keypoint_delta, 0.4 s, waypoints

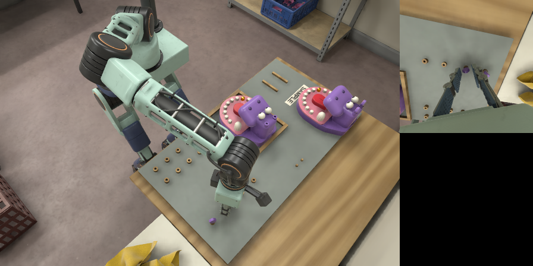R 81 812 275, 0 100 0, -33 0 -94, 32. Base. Camera 865, 0 85 53, 100 0 0

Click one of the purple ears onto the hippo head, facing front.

R500500501493500480507500520 B500500500
